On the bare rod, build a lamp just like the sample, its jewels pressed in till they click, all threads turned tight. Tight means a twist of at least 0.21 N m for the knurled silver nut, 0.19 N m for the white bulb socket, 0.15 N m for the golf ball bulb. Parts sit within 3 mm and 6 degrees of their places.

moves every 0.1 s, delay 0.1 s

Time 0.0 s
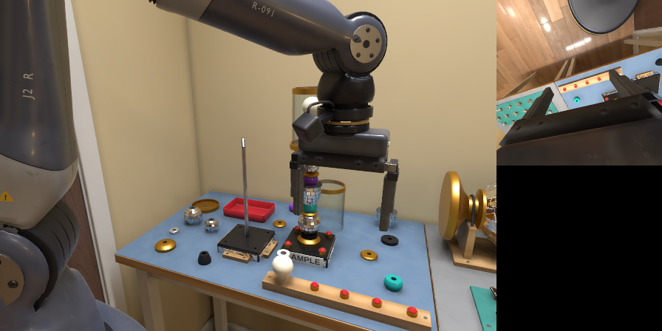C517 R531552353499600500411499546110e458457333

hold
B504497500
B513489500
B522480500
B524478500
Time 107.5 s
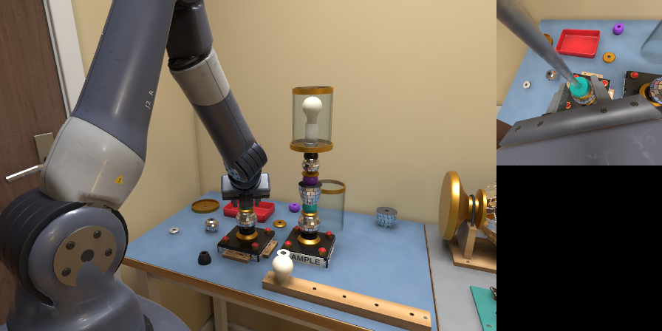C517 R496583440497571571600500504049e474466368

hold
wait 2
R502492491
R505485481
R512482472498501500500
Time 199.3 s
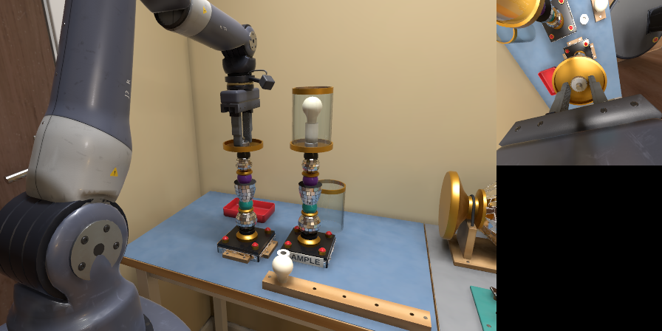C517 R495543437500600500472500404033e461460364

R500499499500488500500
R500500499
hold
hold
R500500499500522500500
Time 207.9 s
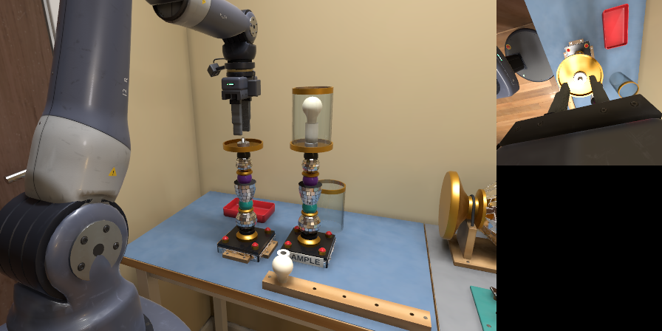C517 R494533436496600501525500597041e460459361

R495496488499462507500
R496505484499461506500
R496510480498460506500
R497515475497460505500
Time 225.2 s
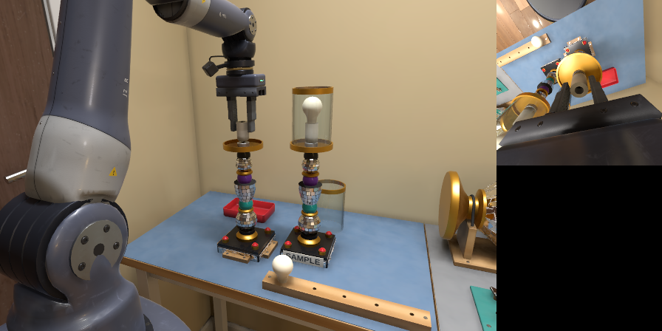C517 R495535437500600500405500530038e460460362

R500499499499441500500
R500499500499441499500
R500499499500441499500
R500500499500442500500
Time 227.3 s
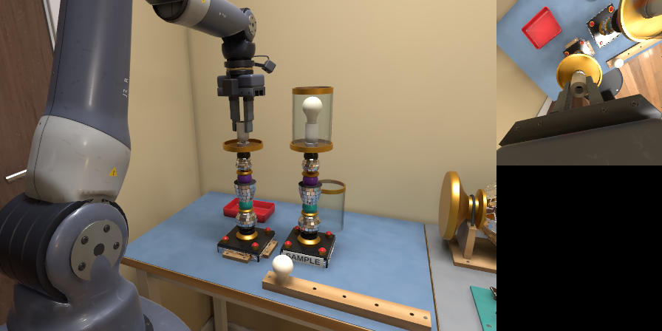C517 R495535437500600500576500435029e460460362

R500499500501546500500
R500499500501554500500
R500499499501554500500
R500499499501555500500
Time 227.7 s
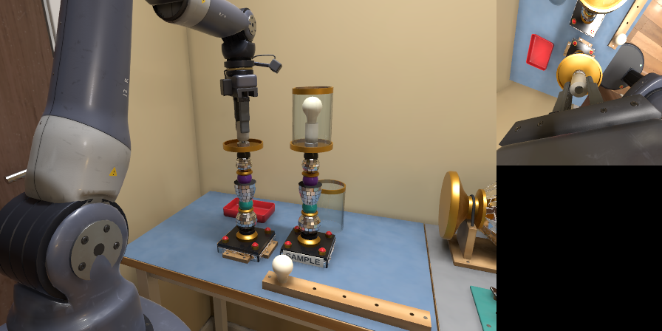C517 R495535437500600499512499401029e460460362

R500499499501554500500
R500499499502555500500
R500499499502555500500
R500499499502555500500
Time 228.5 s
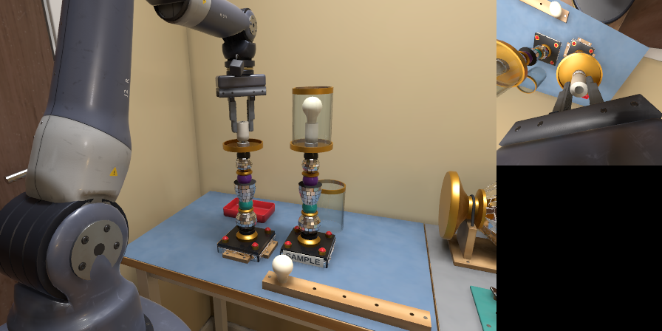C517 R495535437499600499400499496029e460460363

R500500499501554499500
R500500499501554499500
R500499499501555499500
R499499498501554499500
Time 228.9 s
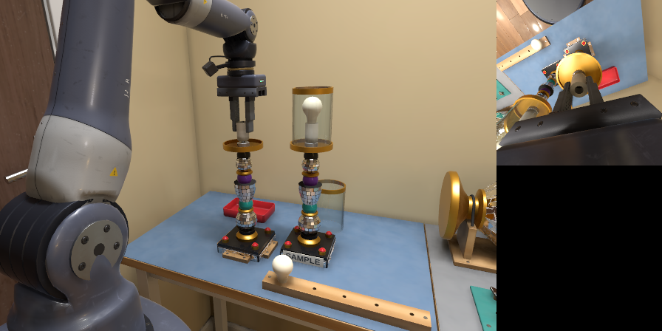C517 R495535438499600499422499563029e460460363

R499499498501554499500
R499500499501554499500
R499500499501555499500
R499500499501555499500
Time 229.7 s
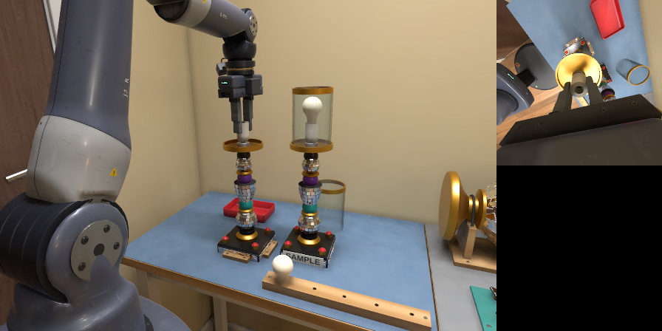C517 R495535437499600500576501566029e460460362

R499500500501554499500
R499500500501554500500
R499500500501551500500
R500500500501532499500
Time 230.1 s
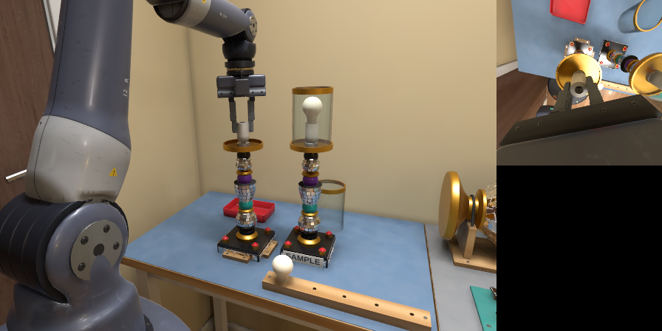C517 R495535437499600500600501492029e460460362

hold
hold
hold
R500500500501500499510
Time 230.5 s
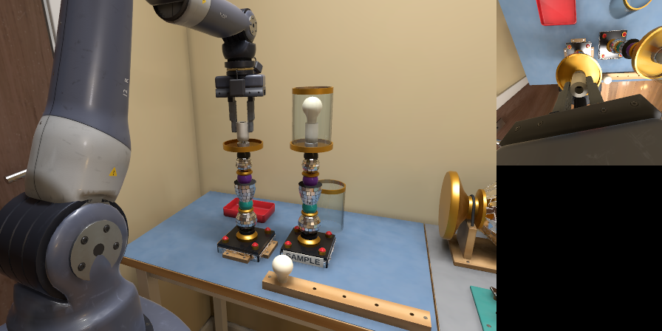C517 R495535437499600500598500482029e460460362

R500500500501500499509
R500499499
hold
R500499499500487500500
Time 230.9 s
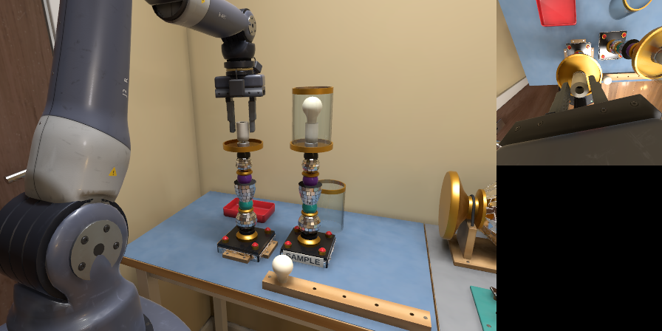C517 R495535437500600500598500482038e460460362

R500500499499463500500
R500500499499447500500
R500499499500442500500
R500499499500441500500
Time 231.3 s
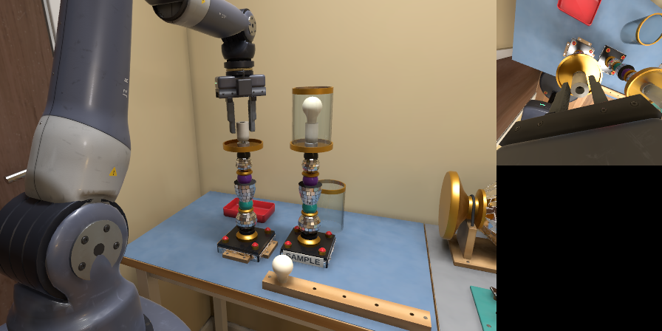C517 R495535437500600500587500549038e460460362

R501500499500441499500
R500500500500442499500
R500499499499441500500
R500499499499440500500
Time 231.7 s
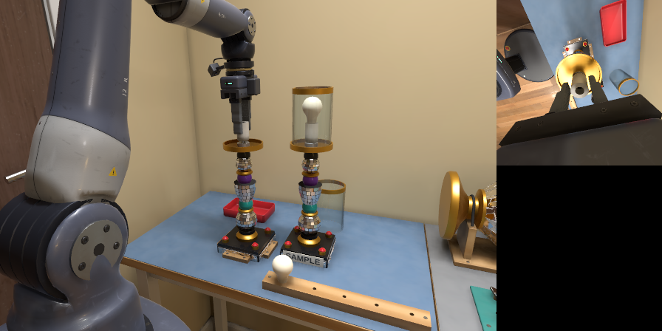C517 R495535437500600500517500599038e460460362

R501500499499441500500
R500500499500441500500
R500499499500442500500
R500499499500442499500
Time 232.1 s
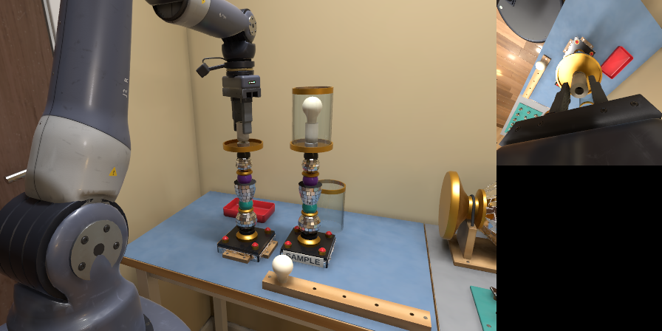C517 R495535437500600500435500576038e460460362

R500499500499441499500
R500500499499441500500
R500500499499442500500
R500499499500442500500
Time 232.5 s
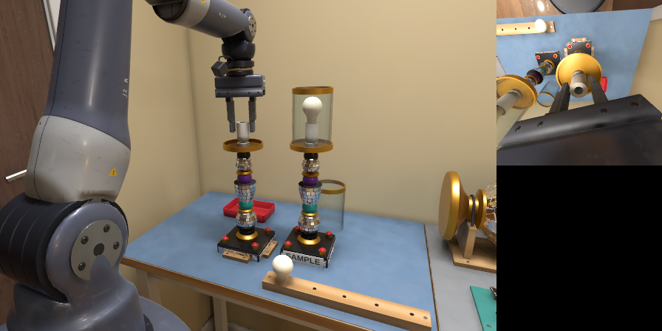C517 R495535437500600500400500508038e460460362

R500499499500441500500
R501500499500441499500
R500500499500442499500
R500499499499442499500
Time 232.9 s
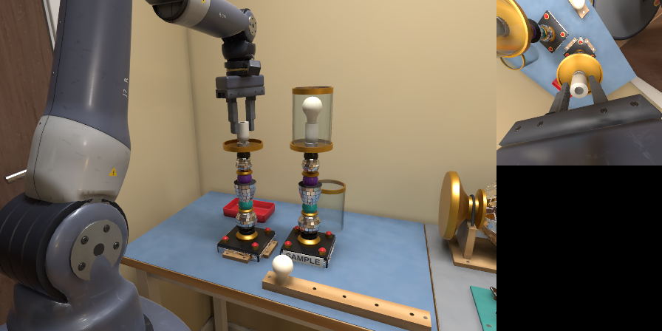C517 R495535437500600500439500421038e460460362

R500499499499442500500
R500500500499441500500
R500500499500442500500
R500499499500441500500
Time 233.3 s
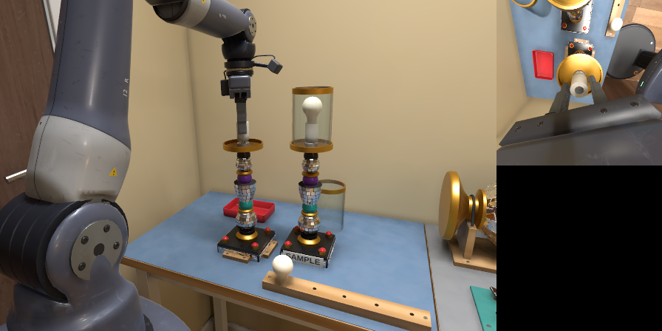C517 R495535438500600500522500402038e460460362

R500499499500440499500
R500500499500455499462
R500499499500478500500
hold
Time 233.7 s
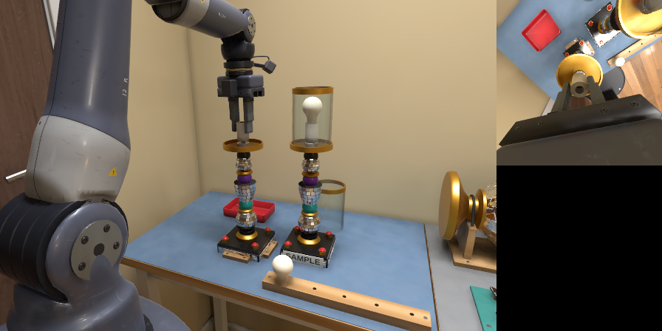C517 R495535437500600500576500435030e460460362

hold
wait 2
R500499500500523500500
R500499500501546500500
R500499500501554500500
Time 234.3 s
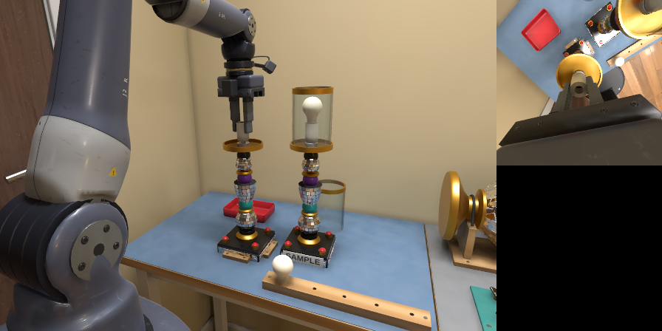C517 R495535437500600500567500426029e460460362

R501499500501554501500
R501499499501555500500
R501499499501555500500
R501499499502554500500
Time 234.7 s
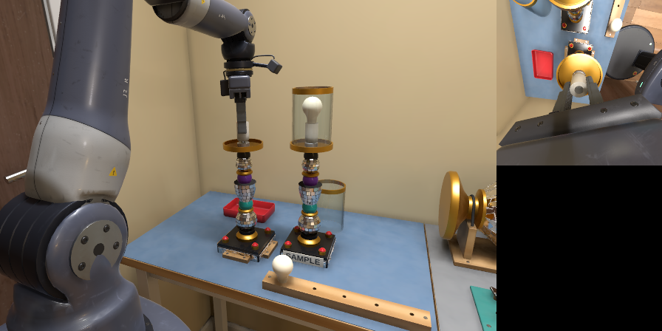C517 R495535437500600499491499400029e460460363

R501499499502555500500
R500499499502554500500
R500499499502555500500
R500499498502555499500
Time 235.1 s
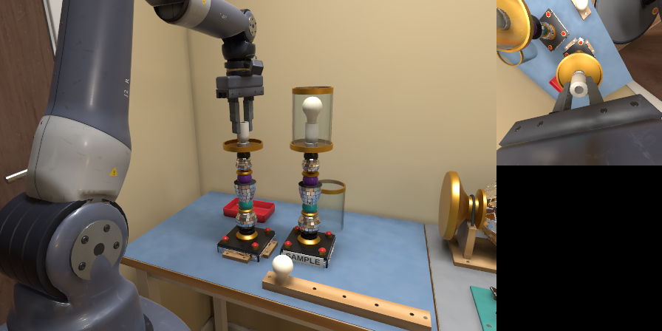C517 R495535438499600499416499446029e460460363

R500499498502555499500
R500499499502555499500
R500500499501555499500
R500499499501554499500
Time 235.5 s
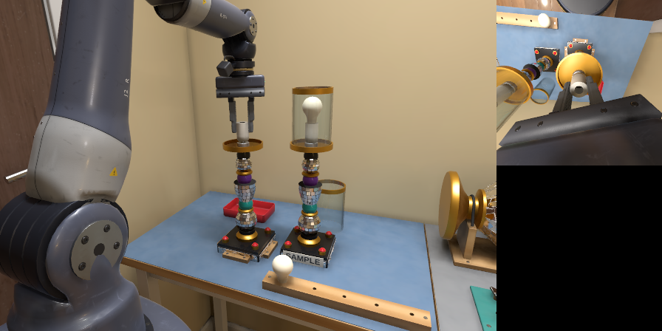C517 R495535438499600499404499526029e460460363

R500499498501554499500
R499499498501555499500
R499499498501555499500
R499499498501554499500
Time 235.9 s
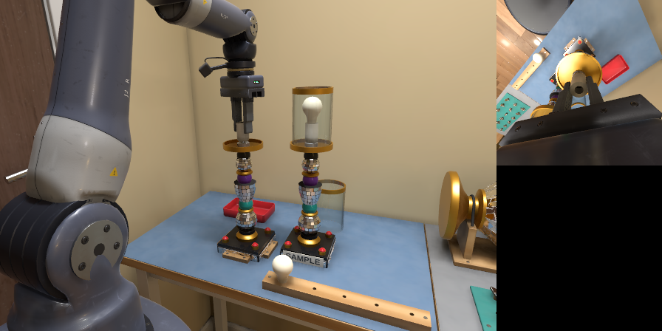C517 R496535438499600500445500583029e460460363

R499499499501555499500
R499499499501555499500
R499499499501554499500
R499499499501554499500
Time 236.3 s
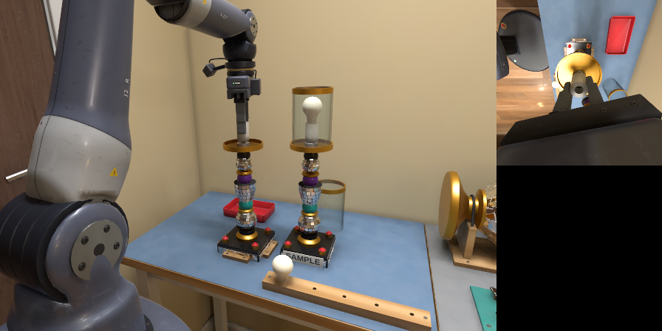C517 R496535437499600499533501594029e460460363

R499500499501555499500
R499500500501554499500
R499500500501555499500
R499500500501555499500
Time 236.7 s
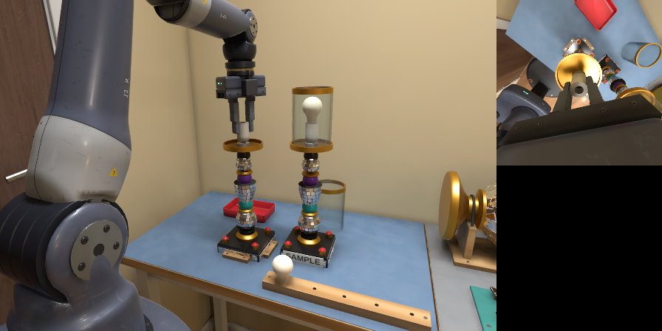C517 R495535437499600499592501540029e460460363

R499500500501550499500
R500500500501532499500
hold
hold
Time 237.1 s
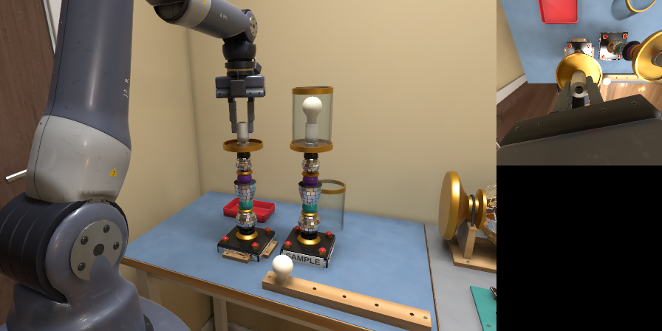C517 R495535437499600499598501482029e460460363

R500499500501500499500
R500499500501500499510
R500500500501500499509
hold
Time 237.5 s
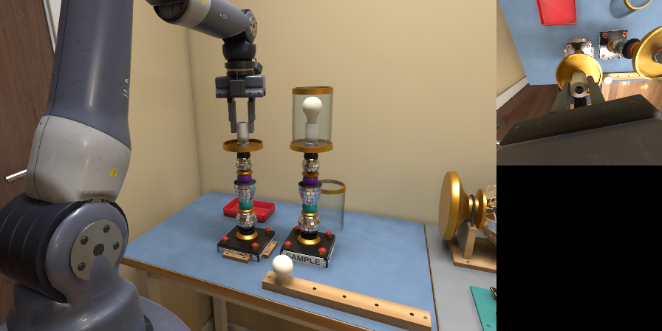C517 R495535437499600500598500482038e460460362

R500499499
R500499499500496500500
R500499499500475500500
R500500500500453499500
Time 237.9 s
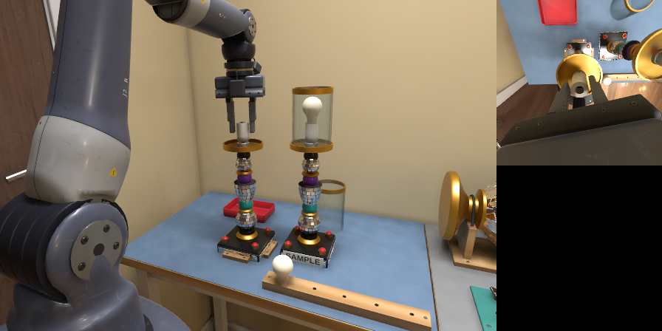C517 R495535437500600500599500489038e460460362

R500499499500444499500
R500499499499442500500
R501499499499441500500
R501500499500442500500
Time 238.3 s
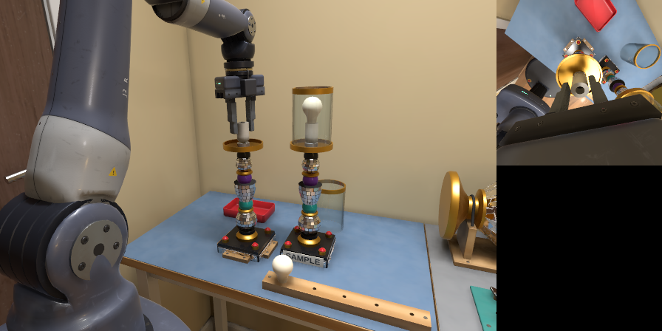C517 R495535437500600500566500575038e460460362

R500500499500442500500
R500499499499441500500
R500499499499442499500
R500499499500441499500
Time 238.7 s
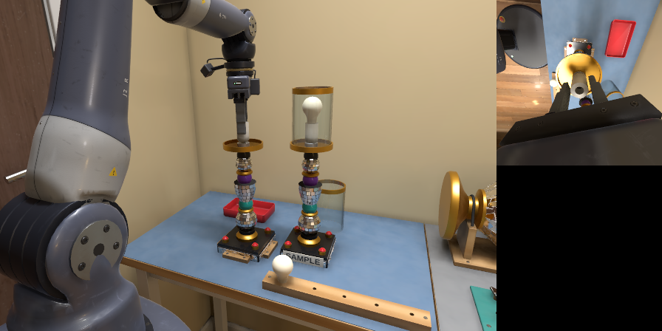C517 R495535437500600500485500599038e460460362

R500499499500440500500
R500500499499442500500
R500500499499441500500
R500499499499441500500
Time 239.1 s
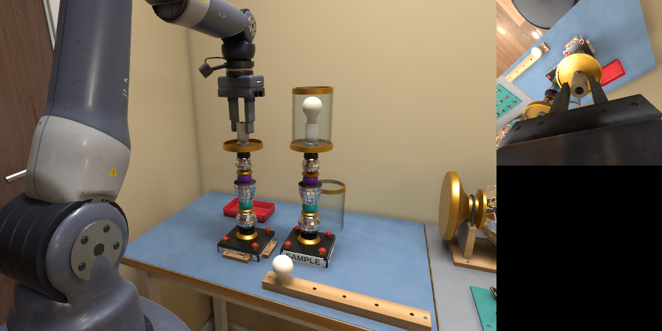C517 R495535437500600500413500550038e460460362

R501499499500441500500
R500500499500441500500
R500499499500441499500
R500499500500441499500
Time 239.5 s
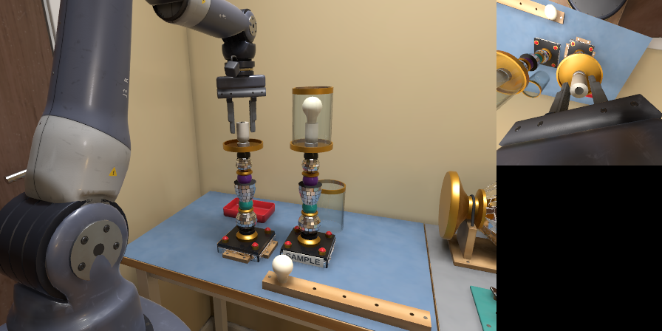C517 R495535437500600500406500465038e460460362

R500499500499441499500
R500500499499442500500
R500500499499441500500
R500499499500441500500
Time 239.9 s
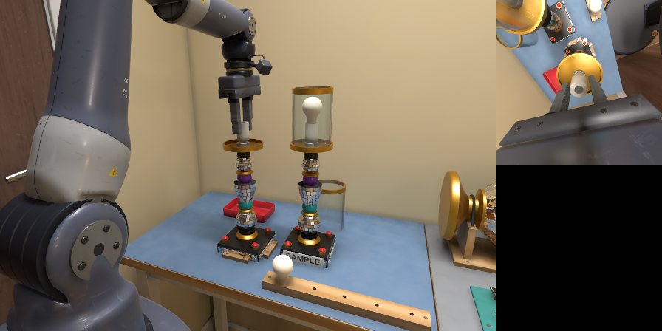C517 R495535437500600500468500405038e460460362

R500499499500441500500
R500499499500441499500
R500500499500441499500
R500499499500445500462
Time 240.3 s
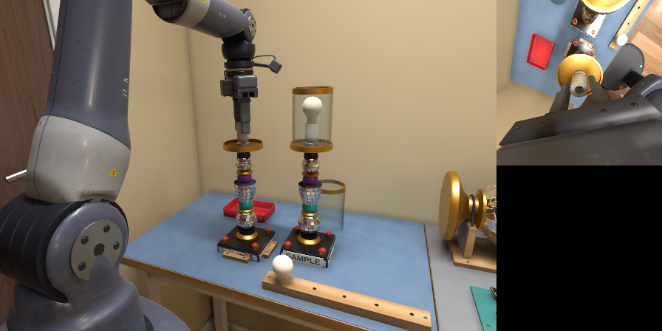C517 R495535437500600500543500410038e460460362

R501499499500466500500
R501500499500487500500
R500500499
hold
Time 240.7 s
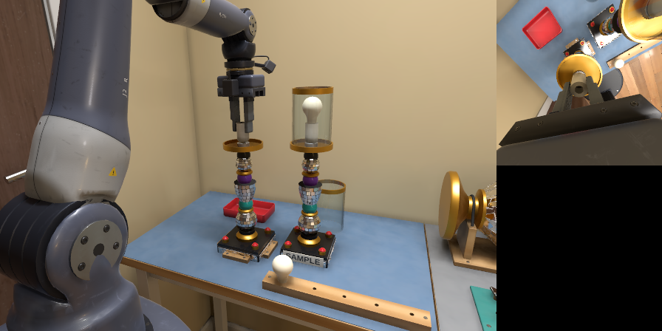C517 R495535437500600500577500436029e460460362

hold
R500500499500523500500
R500500499500546500500
R500500499500554500500
R500500499501555500500
